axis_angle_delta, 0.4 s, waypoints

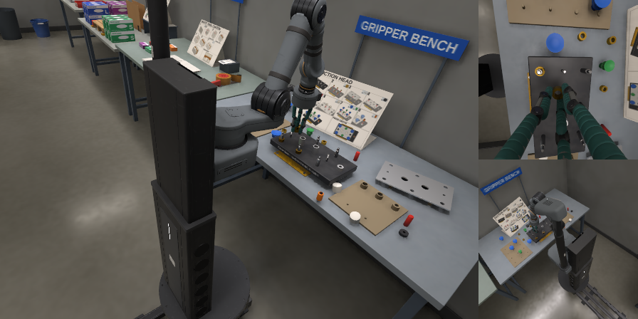R 512 62 127, 13 11 -99, 73 67 17, 24. Base. Camera -408 -629 748, 53 61 -59, 79 -60 8

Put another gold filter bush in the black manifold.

position: -3.8 -15.8 1.5; rotation: -0.45 0.88 -0.16 0.4; gripper: 1.7
base: 0.0 0.0 0.0
